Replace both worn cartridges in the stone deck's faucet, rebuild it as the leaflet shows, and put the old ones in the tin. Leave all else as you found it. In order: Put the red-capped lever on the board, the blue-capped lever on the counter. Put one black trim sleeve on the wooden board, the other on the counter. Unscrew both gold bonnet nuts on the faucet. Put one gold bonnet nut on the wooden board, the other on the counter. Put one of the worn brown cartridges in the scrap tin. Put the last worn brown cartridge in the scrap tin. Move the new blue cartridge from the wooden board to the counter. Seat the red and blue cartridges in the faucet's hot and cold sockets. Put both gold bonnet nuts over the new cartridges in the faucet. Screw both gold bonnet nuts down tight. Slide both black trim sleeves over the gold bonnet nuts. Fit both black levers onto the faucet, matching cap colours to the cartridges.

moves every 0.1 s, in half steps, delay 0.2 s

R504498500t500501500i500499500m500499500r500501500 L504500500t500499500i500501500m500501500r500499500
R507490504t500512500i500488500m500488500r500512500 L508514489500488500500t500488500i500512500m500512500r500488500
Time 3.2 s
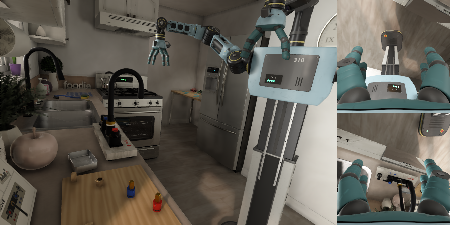C514 R482497544500600500574500433112t519434631i519566631m481566631r481434631e559450548 L578483414500600500426500567112t519566631i519434631m481434631r481566631e641449374

R513478509 L511536470500468500500t500488500i500512500m500512500r500488500
R519464515t500511499i500489499m500489499r500511499 L518560449500442500500t500489500i500511500m500511500r500489500
R524454519t500511499i500490499m500490499r500510499 L521576434500418500500t500489500i500511500m500511500r500489500
R526446523t500512500i500489500m500489500r500511500 L524584429499400502500t500489500i500511500m500511500r500489500
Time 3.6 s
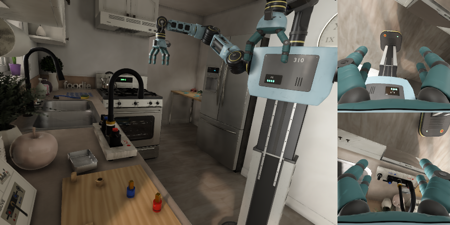C514 R483494545500600500574500433092t519447631i519554631m481554631r481446631e560449548 L579489409500600500416500554092t519554631i519445631m481445631r481555631e644450370

R527442526t500513500i500488500m500488500r500512500 L522584428499392502500t500489500i500511500m500511500r500489500
R526442527t500506500i500488500m500488500r500512500 L521584430500390500500t500490500i500511500m500511500r500489500
R524446526t500505500i500495500m500495500r500505500 L521584430500390500500t500496500i500509500m500509500r500491500e540514476
R522454523t500503500i500495500m500495500r500505500 L521584430500394500500t500496500i500504500m500504500r500496500
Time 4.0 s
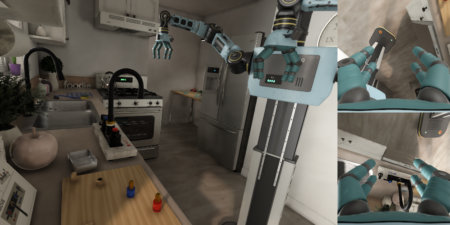C514 R488484550500600500574500433064t519461631i519541631m481541631r481459631e562447548 L582504397500600500400500493066t519540631i519458632m481458632r481542631e652454363

R519462519t500504500i500495500m500495500r500505500 L521584430498402499500t500498500
R516472513t500509499i500486498m500486498r500514498 L521574439500426500500t500493499i500508499m500508499r500492499
Rt500504500i500495500m500495500r500505500 L518560449498452499500t500499500i500502500m500502500r500498500
Rt500498500i500503500m500503500r500497500 L513538466499476502500t500493499i500511498m500511498r500489498
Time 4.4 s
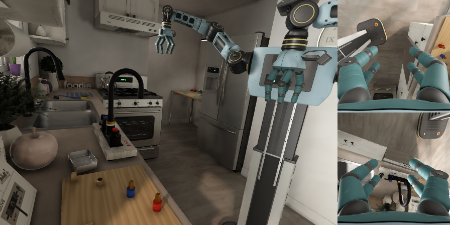C514 R490478553500600500574500433055t519464631i519536631m481536631r481464631e563445547 L585517386500600500418500442058t519537631i519462631m481462631r481538631e657457360

Lt500502500i500498500m500498500r500502500
hold
Ri500502500m500502500r500498500 L504500502
hold
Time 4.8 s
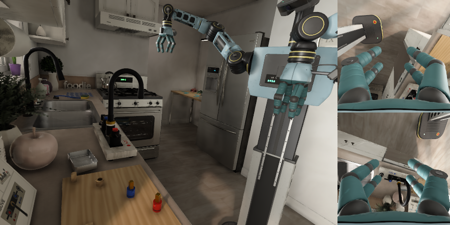C514 R491477553500600500574500433055t519464631i519535631m481535631r481465631e564445547 L587524380500600500428500430051t519534631i519467631m481467631r481533631e660460358

hold
hold
R505498498
R507496499 L507498499
